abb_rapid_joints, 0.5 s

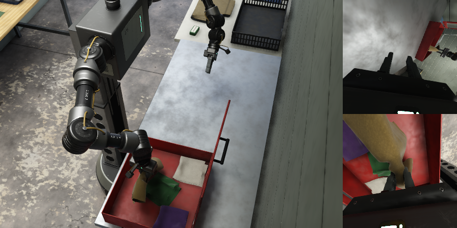R joints 91 72 -123 113 -59 -8 41, 363 -466 149, -3 7 -100, -100 5 3, 20. L joints 73 62 -119 100 -17 26 -51, 423 282 133, 3 -76 -64, 2 -64 77, 37. Torso joints 940. Base. Camera 798 -1168 1545, -25 59 -77, 93 36 -3
T_ROB_R: MoveAbsJ [91.2,71.8,-122.7,113.1,-59.1,-7.5,40.9], vmax, fine, tool0;
T_ROB_R: g_MoveTo 19.7;
T_ROB_L: MoveAbsJ [73.0,62.0,-119.2,99.8,-16.8,25.7,-50.7], vmax, fine, tool0;
T_ROB_L: g_MoveTo 37.1;
Set_torso [940.4];
Set_base [0.0,0.0,0.0];

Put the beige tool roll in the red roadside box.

T_ROB_R: MoveAbsJ [84.9,69.6,-122.1,109.1,-55.3,-8.1,38.9], vmax, fine, tool0;
T_ROB_R: g_MoveTo 15.3;
T_ROB_L: MoveAbsJ [73.3,62.2,-119.1,100.1,-17.0,25.6,-50.6], vmax, fine, tool0;
Set_torso [938.2];
Set_base [0.2,0.0,0.0];
